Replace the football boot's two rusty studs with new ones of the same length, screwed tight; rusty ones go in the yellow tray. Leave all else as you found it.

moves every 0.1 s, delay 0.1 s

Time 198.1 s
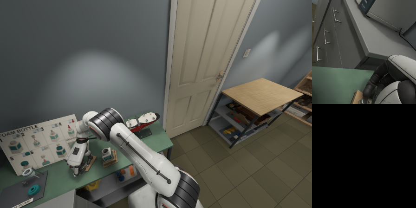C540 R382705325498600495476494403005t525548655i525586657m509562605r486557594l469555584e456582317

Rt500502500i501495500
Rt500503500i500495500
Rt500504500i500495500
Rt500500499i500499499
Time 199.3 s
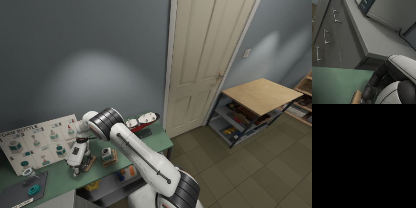C540 R382705325498600495476494403000t524550655i526580657m509562596r486558586l470557577e456582317

Ri501492496m500500496r499501497l500501497
Rm500501496r499501497l500501497
hold
Rm500501498r500502498l500501498
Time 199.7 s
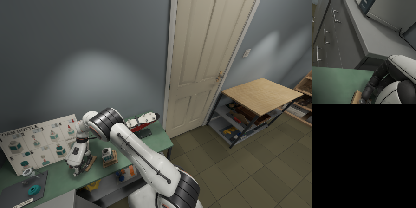C540 R382705325498600495476494403000t524550655i526580657m509563591r486558581l469559574e456582317

R502498500
R503489501
R505479503r499501499
R509470506501501499500
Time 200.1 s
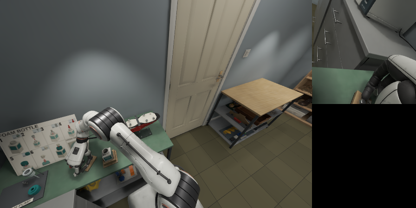C540 R383702326498600495476495403001t524550655i526580657m509564590r486560580l469560572e458579316

R513466509
R517462513501502499500
R522459518500503498500
R526455521500503497500
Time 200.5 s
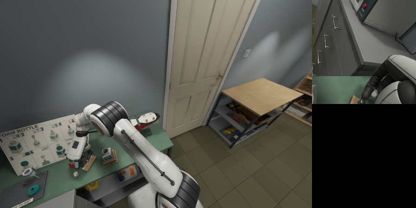C540 R389687331499600496473496404001t524550655i526580657m509564590r485561580l469560572e466569315

R529454523501503497500
R531452524501503497500
R532452526501503497500
R533453527501503497500
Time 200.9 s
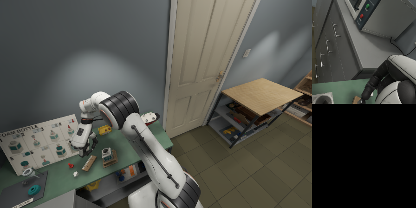C540 R401667341501600498469498405001t524550655i526580657m509564590r485561580l469560572e477558314

R534455527501504496500
R536457529501505496500
R538460530501505497500
R541465532501505498500
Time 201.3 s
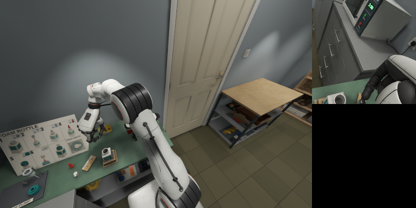C540 R415649353504600500463501407001t524550655i526580657m509564590r485561580l469560572e488551313

R543469533501506498500
R545475535501508498500
R547481537501509499500
R549489538500510500500
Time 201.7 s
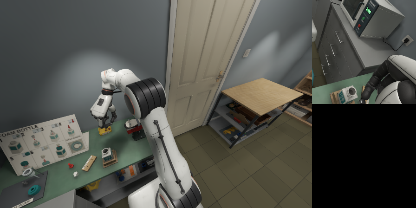C540 R434637368504600501454503411001t524550655i526580657m509564590r485561580l469560572e497548315

R550496539500511500500
R551505539500511500500
R550512537500512501500
R549517536500512502500
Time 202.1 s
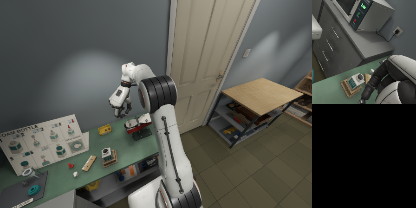C540 R454636384503600499440501420001t524550655i526580657m509564590r485561580l469560572e505550321

R548520536500512502500
R546522535500512502500
R545522534500512502500
R540521530500510502500
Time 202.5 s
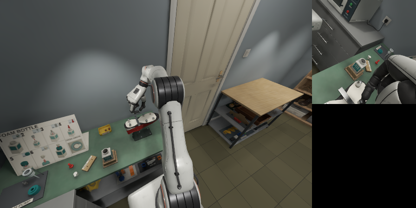C540 R474645399498600498426497433001t524550655i526580657m509564590r485561580l469560572e514555330

R533519525500508501500
R524517518500506500500
R516514512501504500500
R508509505501502500500
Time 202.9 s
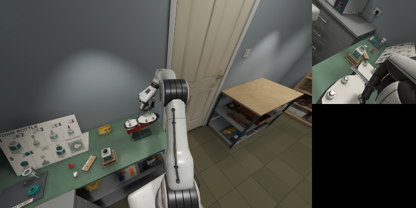C540 R486653409496600496419494441001t524550655i526580657m509564590r485561580l469560572e519561337

hold
hold
hold
hold
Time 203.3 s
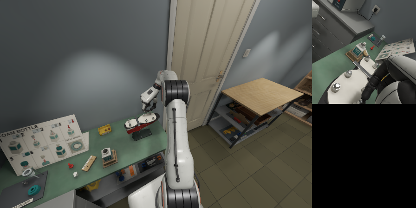C540 R488655410496600497419495442001t524550655i526580657m509564590r485561580l469560572e519561337

hold
R499499499
hold
hold
hold
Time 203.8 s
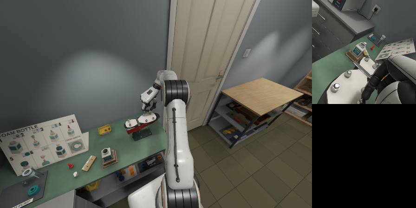C540 R487655410496600497419495442001t524550655i526580657m509564590r485561580l469560572e519561337

R504501498
R507504498
R505505498
R501505499
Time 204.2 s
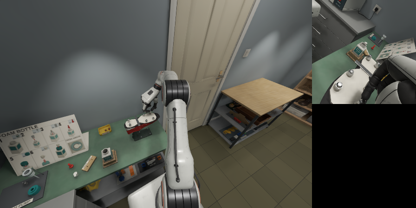C540 R489656410496600497419495442001t524550655i526580657m509564590r485561580l469560572e519561337

R498504499
R498504499
R498503499
R498502499
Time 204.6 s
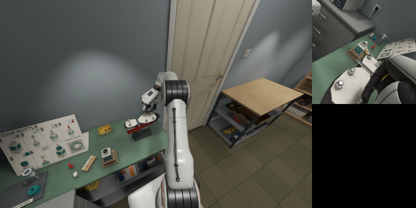C540 R488658410496600497419495442001t524550655i526580657m509564590r485561580l469560572e519562338

R498502499
R498502498
R500502498
R501502498
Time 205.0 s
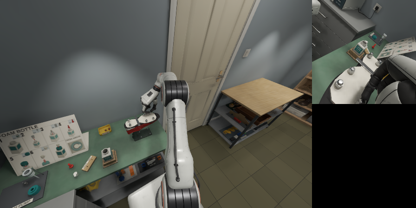C540 R488659410496600497419495442001t524550655i526580657m509564590r485561580l469560572e519562338

hold
R501502498500502500500
R501502499500512500500
R501502499500524500500
R502501499501533500500
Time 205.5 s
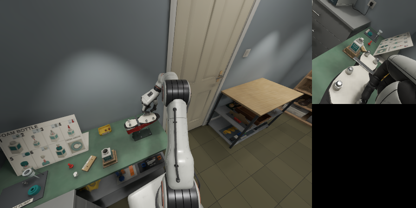C540 R488659410496600497410495457001t524549655i526580657m509564590r485561580l469560572e521559335

R502501499501538500500
R502501499501540500500
R502501499501540501500
R502501499501540500500
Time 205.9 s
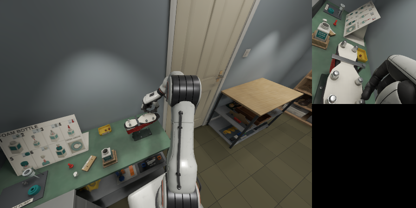C540 R489659411495600500401495513001t524549655i526580657m509564590r485561580l469560572e523548321

R502501498501539500500
R502501498501536499500
R501501498500533499500
R501501499499528498500
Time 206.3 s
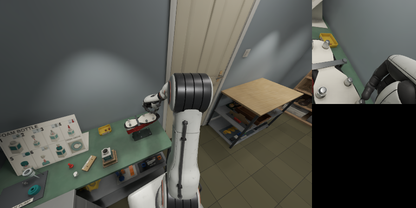C540 R489659411496600501422496562001t524549655i526580657m509564590r485561580l469560572e522541307

R501501499498524498500
R501501499499522498500
R501501499500520498500
R500501498500517498500
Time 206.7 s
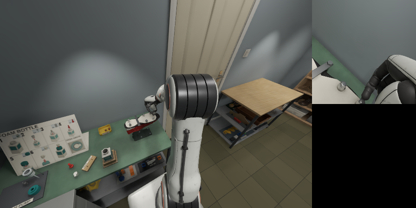C540 R490659411498600500447499585001t524549655i526579656m509564590r485561580l469560572e520538300

R500501498500515499500
R500501498500513499500
R500501498500512499500
R501501498500511499500
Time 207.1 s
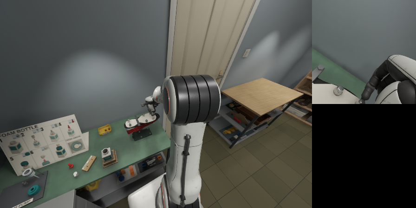C540 R490659411499600500465500594001t524549655i526580656m509564590r485561580l469560572e519537297

R500501499500509499500
R500501499500508499500t501509496
R500501499500508499500
R500501499500508499500
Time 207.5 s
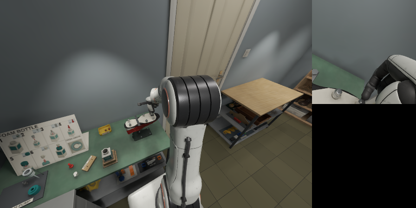C540 R490659411500600500477500597001t524549655i526579656m509564590r485561580l469560572e518537296

R500501499500508499500
R500501499500508499500
R500501499501508499500
R501501499501509499500
